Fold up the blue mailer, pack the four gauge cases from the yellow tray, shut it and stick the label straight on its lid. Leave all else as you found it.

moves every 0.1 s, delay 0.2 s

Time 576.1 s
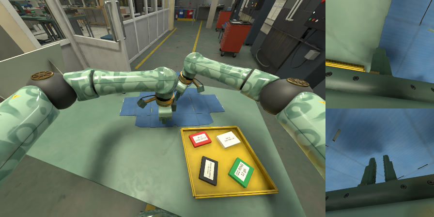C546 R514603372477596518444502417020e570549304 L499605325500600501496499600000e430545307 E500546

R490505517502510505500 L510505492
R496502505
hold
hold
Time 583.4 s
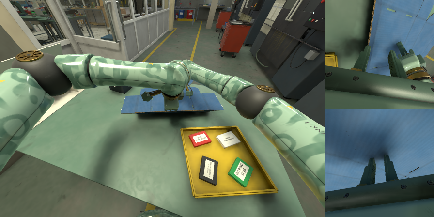C546 R509610382473593525432500427019e560554306 L502589339498589545497455589040e432533307 E500546

L500503498
hold
hold
hold
hold
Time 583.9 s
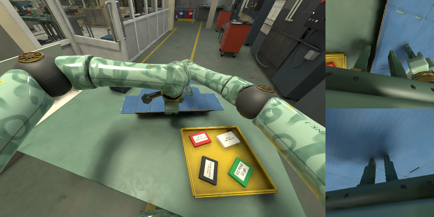C546 R509610382473593525432500427019e560554305 L502591337499591541497459591040e432534307 E500546

L500501501
L500501502
L500501502
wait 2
R501491499e503491501 L500508503504500501495
R502472499 L499515506509500501500
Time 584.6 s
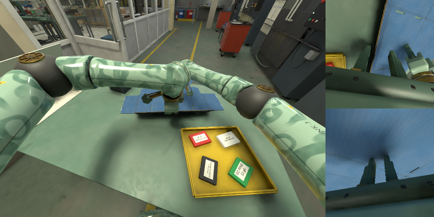C546 R509610382473593525432500427019e560554305 L502591337499591541497459591040e432534307 E500546

R509458501 L499516507511500500495
R518458499 L499516505511500500493
R527464500 L500517505510500501495
R530471501500500500500 L500517506509501501500
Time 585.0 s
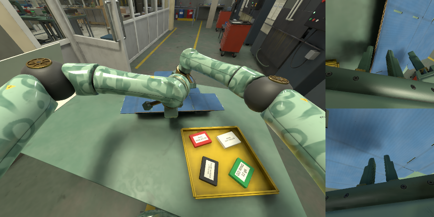C546 R513595381474593524432500426020e565545306 L502598340498584554497446584028e433539307 E500546

R520484501 L500510503506501500500
R506495500 L499503500
R500500499
L500500500500500500493
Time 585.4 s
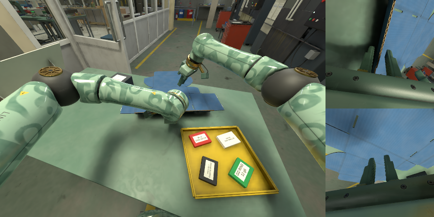C546 R522587381473593525432500426020e571542304 L502602341498579561498439579025e433542307 E500546

hold
L500499499500500500493
hold
L500500499500500500496
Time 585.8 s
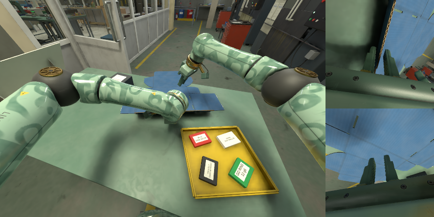C546 R522587381474593524432500426020e571542304 L502602341498579561498439579011e433542307 E500546

hold
L500500500500500500497
hold
hold
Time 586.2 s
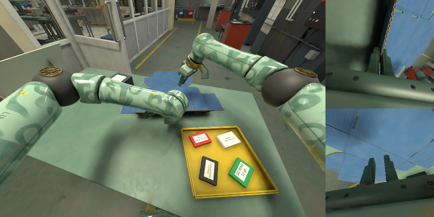C546 R522587381474593524432500426020e571542304 L502602341498579561498439579003e433542307 E500546

hold
hold
L500499499
L500499498
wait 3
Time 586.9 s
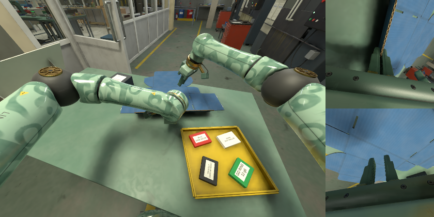C546 R522587381474593524432500426020e571542304 L502602341498579561498439579003e433542307 E500546

R507499490499494497500 L497498496497500500500
R515498481498488494500 L494497492494500500500
R518498478497486494500 L493496488492500500500
R518498478497486494500 L492497487490500500500
R518498478497486493500 L490497486489500500500
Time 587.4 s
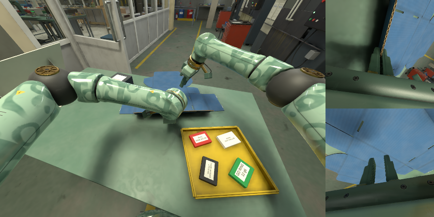C546 R526587376476595520441502419020e577541303 L500602339498583556498444582003e430541307 E500546

R518498478497485493500e517494493 L489497485488500500500
R518498478497485493500e516493493 L489497484487500500500
R518498478497486494500 L489497485487500500500
R518499478497486494500 L489498485487500500500
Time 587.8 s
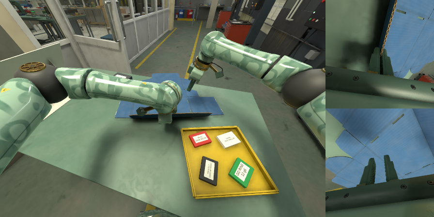C546 R533587368482597513458504409020e583540301 L497601334499590544498456590003e427539306 E500546

R517499478497486493500 L489498485487500500500
R517498477497486493500 L490498486488500500500
R518498477497486493500 L491499488489500500500
R518498478497486493500 L492499489491500500500
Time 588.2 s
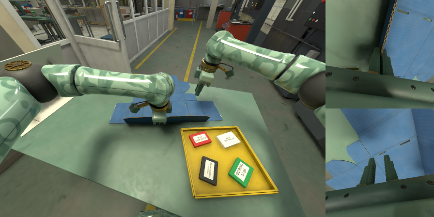C546 R540587358489599506478503402020e590539298 L492600327499597526498474597003e421538305 E500546

R517499480497486494500 L494499491493500500532
R510499487498491496500 L497499495495500500500
hold
hold
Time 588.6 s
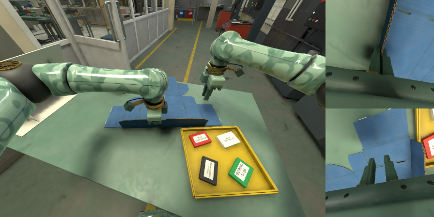C546 R548586349498600501500501400020e596538295 L488600323500599512498488599010e418538305 E500546

hold
hold
hold
hold
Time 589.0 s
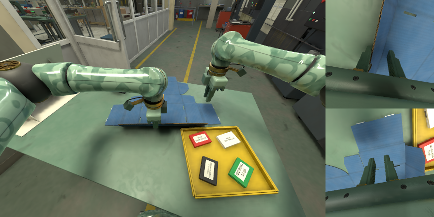C546 R549586348500600500502500400020e597537294 L488600322500599510498490599035e418538305 E500546

R499502509503507503500 L498486501502493498507
R499505519505514505497 L496472503504487495513
R499507522506517506500 L491470508504484494500
R498507522507517507500 L486475513504484494506
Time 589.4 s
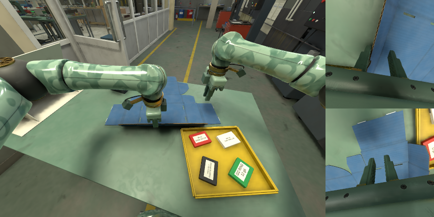C546 R548587352496600504492503400017e596539295 L487594323502599513488487598048e415533304 E500546

R498507522507516507500 L482483518504484494500
R499507522507516506496 L479491522504484495506
R499506523507517506500 L481498527504484495500
R498506523507517506500 L487502530505484494506
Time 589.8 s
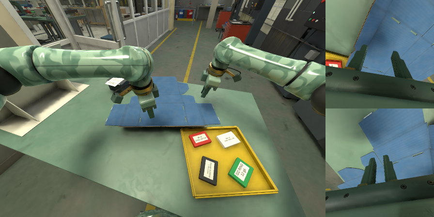C546 R548591362489598515467511406013e596542295 L480586331507598520463483591060e407530301 E500546

R499506523507516506500 L493506531505484494500
R499507522507516507497 L499508531504484494507
R498507522507517507500 L503510531504484495500
R498506522507517506500 L505510531505484495506
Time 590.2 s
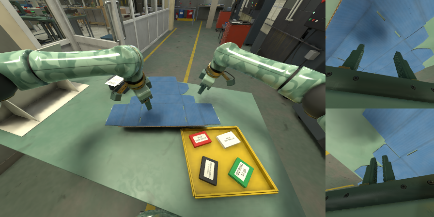C546 R547594373485595528443515419010e594546296 L477588345510595528440483578073e405533300 E500546

R499506522507516506500 L506511531505484494500
R498506522507516506500 L506511530505484494506
R498506523506517506500 L507511530505484494500
R499506523506517507503 L507511530505484494507
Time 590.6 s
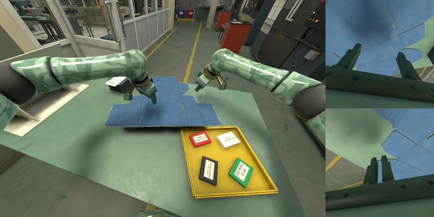C546 R547597383485590540424515437010e591549297 L479593359509592537422484560085e411538303 E500546

R498506522507516507500e490503505 L506512530505485494500
R499506522507516506495 L506511530505485494506
R498506522507516506500 L506511530505484494500
R498506522507517506497 L507511531505484495506
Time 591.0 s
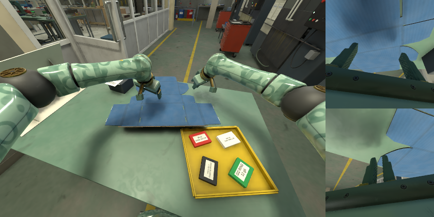C546 R546599392487585550411512457013e587550299 L481598370508589544410488542098e417541305 E500546

R499507522507517506500 L507511530504484495500
R499506522507516506500 L507510530505484494506
R498506522507516506500 L507510531505484494500
R498506520506516506500 L507509528505485495500
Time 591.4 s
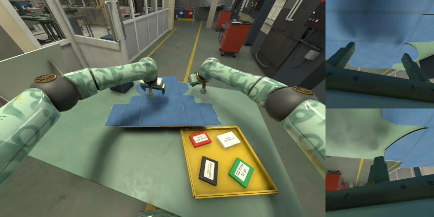C546 R546603403494578562401505485000e577554302 L484603386503586552401495514110e432548307 E500546

R499504512504510503500 L505505517503491497500
hold
hold
hold
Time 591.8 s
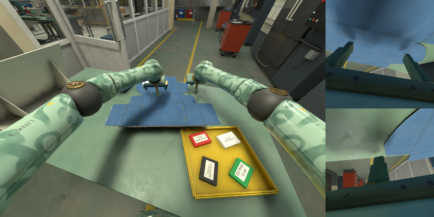C546 R545605409500574567400500500000e569555304 L486606394500583555400500500110e444551306 E500546

hold
hold
R502507502 L500506500504500500500
R504515503 L499512501508500500500
R502514502 L499512501
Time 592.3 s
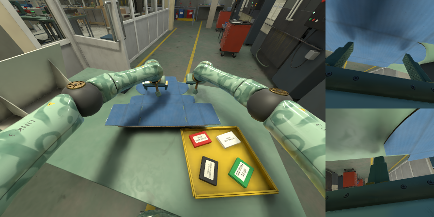C546 R545605409500574567400500500000e567556304 L486606394500583556400500500110e443552306 E500546

R500508501 L500509500
L501508499
R500502499 L501509499
R496502500
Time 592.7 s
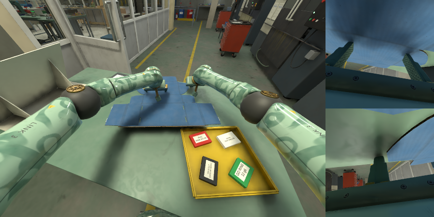C546 R546610410500574567400500500000e564558304 L486610395499579561400499500110e442554306 E500546

R491502500 L500509499499500499500
R488502501
R489501501
hold
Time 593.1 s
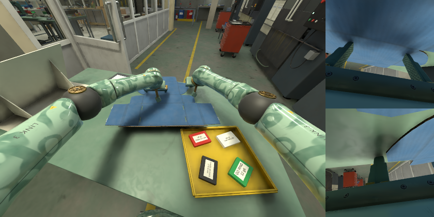C546 R545610410500574567400501500000e563558305 L485611395499578562400499500110e441555306 E500546

R494500501
R495498501500499503500
R494496501500499505500
R494493501500500507500
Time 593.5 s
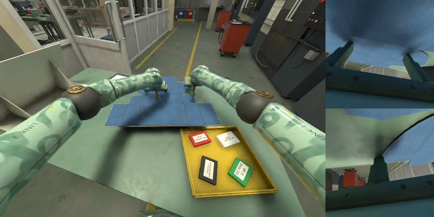C546 R543610410501574567400501500000e562558305 L485611395499578563400499500110e441554306 E500546

R493491501500500508500 L501509499
R492490501500499509500
R492490501500499509500
R492493501500499507500
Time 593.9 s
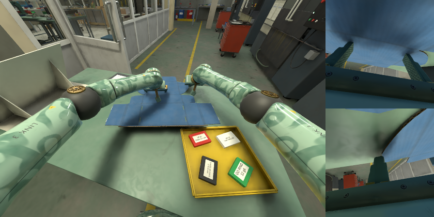C546 R543607410495574567400492501000e566557304 L485611395499578563400499500110e441554306 E500546

R493496501
hold
hold
R500503502500499496500
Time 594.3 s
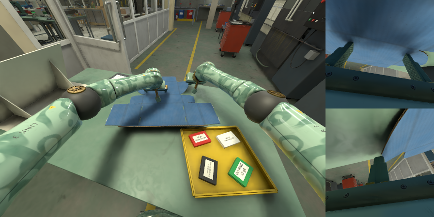C546 R542605410489573567401485501000e567557304 L485611395499578563400499500110e441554306 E500546

R505506503500499492500
R504510502500499490500
R502514501500500491500
R498510501500500495500
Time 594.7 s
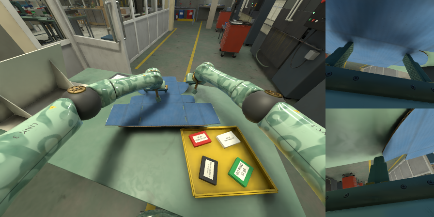C546 R544606411495574567400493500000e564558305 L486611395499578563400499500110e441554306 E500546

R496504501
R494501501
R492501501
hold
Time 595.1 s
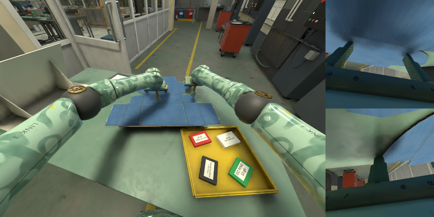C546 R544610411500574567400500500000e560558305 L485611395499578563400499500110e441554306 E500546

R492500500
R492499500500499505500
R492497500500499510500
R491495500500499515500
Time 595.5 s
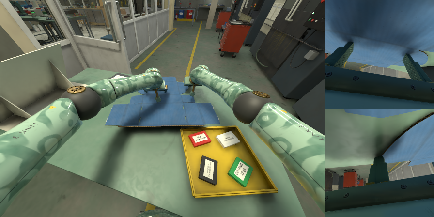C546 R543610411501574567400501501000e561558305 L485611395499578563400499499110e441554306 E500546

R491495500500499518500
R490495500500499519500
R489494500500499520500
R488493500500499520500
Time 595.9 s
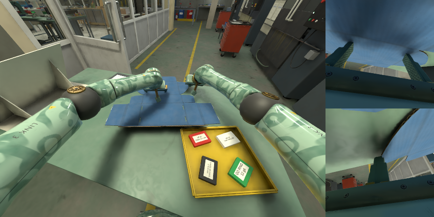C546 R543608411488573567401483500000e566559304 L485611395499578562400499499110e441554306 E500546

R488494500499499519500
R487493500499499516500
R486492500500499512500
R484492500500499509500e502499500
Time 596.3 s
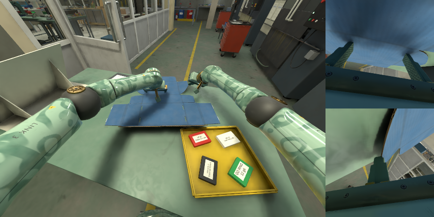C546 R541604411467566567411454501000e570561303 L485611395499578562400499499110e441554306 E500546

R486492501500499507500e501496501
R486491501500500505500e499497501
R489492501
R504495501
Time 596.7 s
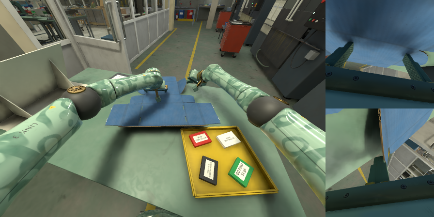C546 R536600411458562567417444500000e571561303 L485610395499578563400499499110e441554306 E500546

R520498499500499500540
R522500490499499503540
R514502481497498506530
R507503485497498505500
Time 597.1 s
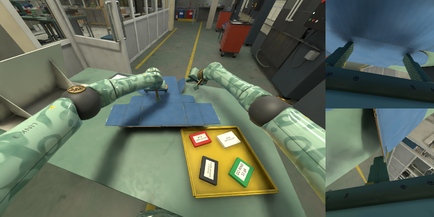C546 R540599410457561567418443500028e577561301 L485610395499578562400499499110e441554306 E500546

R502502495
hold
hold
hold
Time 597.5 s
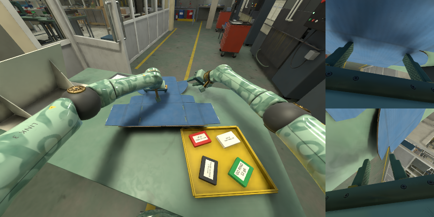C546 R542599405453560564421439500042e583563299 L485610395499578562400499499110e441554306 E500546

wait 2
R501502502
hold
R500501501
hold
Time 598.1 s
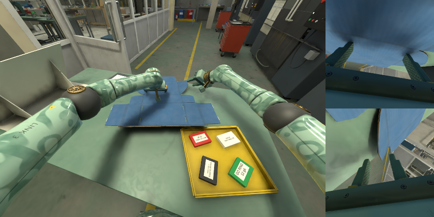C546 R542599405453560564421439500042e582563299 L485610395499578562400499499110e441554306 E500546

hold
R494510505
R487518509
R478514509
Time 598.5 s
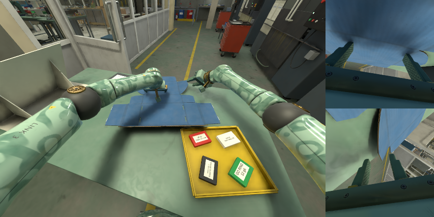C546 R542600405453560564421439500042e580564300 L485611395499578562400499499110e441554306 E500546

R474506508500500500478 L502508499
R478501505 L502503499
R484499502500500500475 L502496496498501499500
L502488480495501499500e482487503
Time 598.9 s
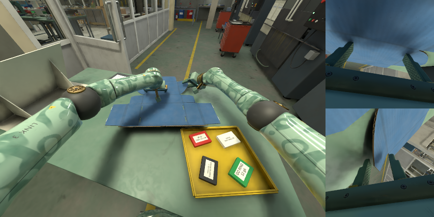C546 R533604409452560564421438500021e569564302 L485610395499578562400499499110e441554306 E500546

R499503499 L500482462491500499500e470481502
L498488452489500500500e469484500
L498495449488500500500e473488499
L499499448488500500500e477489498
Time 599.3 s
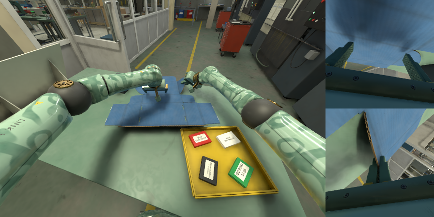C546 R530603409452560564422438499003e567563302 L485606384500583555400500500110e430548307 E500546

L499500448488500500500
L498500448488500500500
L498502448488500500500
L499507450489500500500
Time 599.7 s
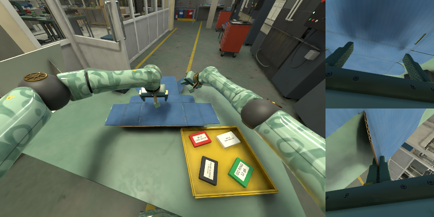C546 R529603409452560564422438499003e567563302 L485605361500591541400500500110e421544306 E500546

L499512454489500501500
L499511471492500501500
L499508490
L499508498
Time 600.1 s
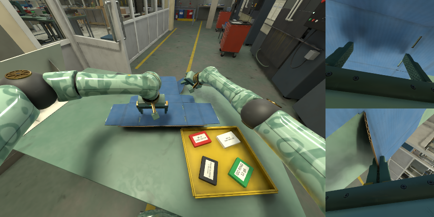C546 R530603409452560564422438499003e567563303 L484609341500596527400500500110e417543305 E500546

L500508499
L500508500
L500507500
L500507500
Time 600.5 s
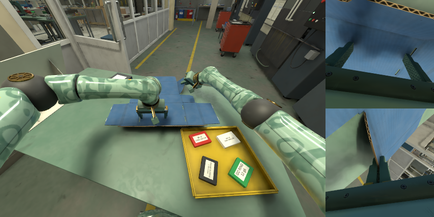C546 R530603409452560564422438499003e567563302 L484612340499597525400500500110e417545305 E500546

hold
hold
R500489494503494501500 L500507500500500499500
R500475489507488502500
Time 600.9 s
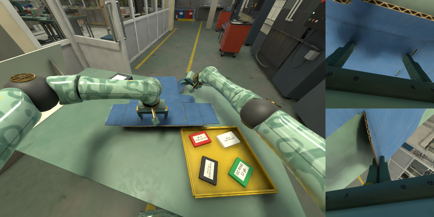C546 R530603409452560564422438499003e567563303 L484612340499597526400499500110e417545305 E500546

R501468483509484501500
R501468480510483500500
R501471477509483499500e529500491
R500473475509482498500e526498491
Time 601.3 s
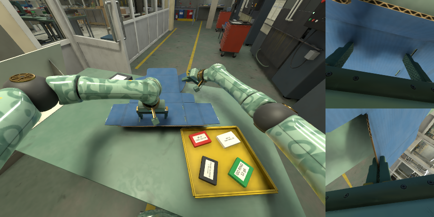C546 R530592403440551562425439476003e580566299 L484612340499597526400499500110e417545305 E500546

R501479476508482499500
R501484477507481500500
R501488478507481500500
R501491479507482499500
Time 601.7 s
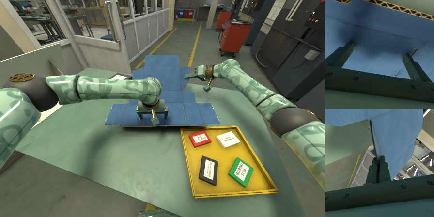C546 R530583394428544553432444453003e588566296 L484612340499597526400499500110e417545305 E500546

R501493480506483498500
R501495481506484496500
R501497481506484495500
R501499481507484494500
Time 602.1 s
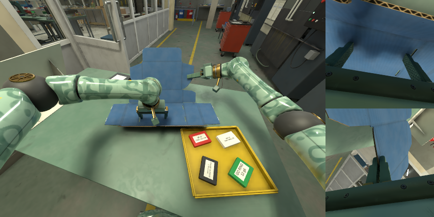C546 R531578385416540537447454429003e591567294 L484612340499597526400499500110e417545305 E500546

R501500481507484493500
R501501481507484492500
R500503482507485491500
R500504483507486491500
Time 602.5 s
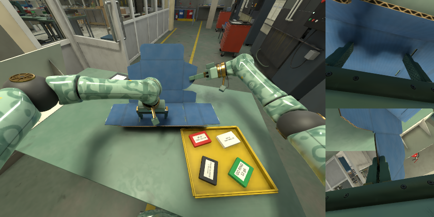C546 R532576377414544524461470413003e592566294 L484612340499597526400499500110e417545305 E500546

R500506483507487489500
R501508483506487488500
R501509484505486488500
R500511486505487488500
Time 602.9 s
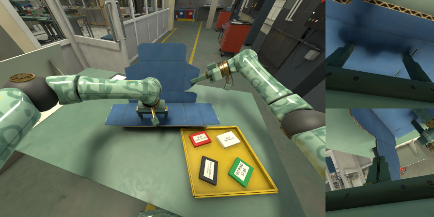C546 R533577371416553516473485405003e594565293 L484612340499597526400499500110e417545305 E500546

R500512487507487490500
R499513487508486493500
R499515487508486495500
R499517487508486495500
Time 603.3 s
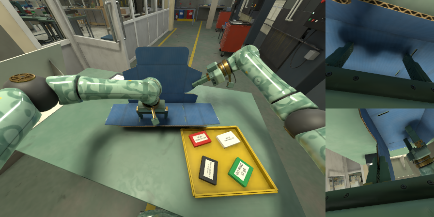C546 R534578365422561509490502401003e595564293 L484612340499597526400499500110e417545305 E500546

R499519488508486494500
R498521490508487494500
R498522491508488493500
R498521494507490494500
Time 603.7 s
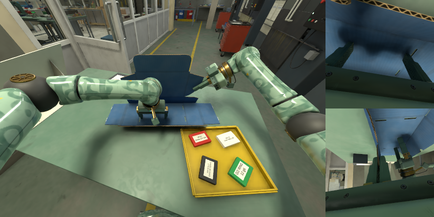C546 R534580359424565503513520403003e597566291 L484612341499596527400499500110e417545306 E500546

R499511506502500497500
R499501519496512500500
R499497526494518502500
R499497527493519502500
